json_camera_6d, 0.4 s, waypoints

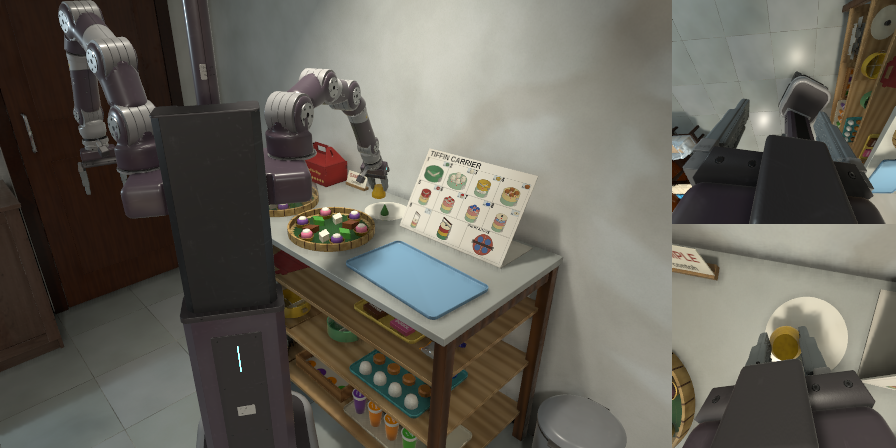R 169 -148 1908, 25 59 77, 89 18 -43, 41. L -702 -115 1502, 3 90 42, 90 -21 38, 94. Base. Camera 790, -3 -90 -43
{"right": {"position": [0.169, -0.148, 1.908], "rotation": [0.390, -0.786, 0.480, 0.886, 0.179, -0.427], "gripper": 0.041}, "left": {"position": [-0.702, -0.115, 1.502], "rotation": [-0.438, -0.370, 0.820, 0.899, -0.212, 0.384], "gripper": 0.094}, "base": [0.000, 0.000, 0.000]}

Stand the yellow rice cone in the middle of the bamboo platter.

{"right": {"position": [0.150, -0.145, 1.888], "rotation": [0.373, -0.791, 0.485, 0.893, 0.165, -0.418], "gripper": 0.040}, "left": {"position": [-0.702, -0.115, 1.502], "rotation": [-0.438, -0.371, 0.819, 0.899, -0.213, 0.384], "gripper": 0.094}, "base": [0.000, 0.000, 0.000]}
